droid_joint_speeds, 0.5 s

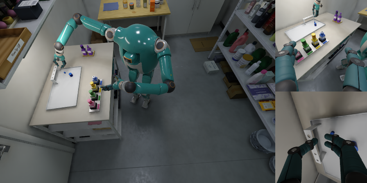R joints 45 110 -55 92 85 -50 -107, 423 -674 950, 31 -35 -89, -38 81 -45, 17, tips 0 -17 145, 12 17 146, -12 16 146. L joints 71 47 -34 96 -62 70 -140, 459 -6 1097, -16 -87 -47, -97 22 -8, 126, tips 0 75 145, 12 -74 147, -12 -74 147. Torso joints 466. Base. Camera 853 464 1874, -45 -27 -85, -44 89 -5

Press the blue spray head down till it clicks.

[0.27, -0.38, 0.09, -0.72, 0.48, -0.70, 0.92, 0.86, 0.000, 0.000, 0.000, 0.000, 0.000, 0.000, 0.000, 0.000, 0.000, 0.00, 0.00, 0.00, 0.00, 0.00, 0.00, 0.00, 0.00, 0.000, 0.000, 0.000, 0.000, 0.000, 0.000, 0.000, 0.000, 0.000, 0.000, 0.000, 0.000, 0.000]
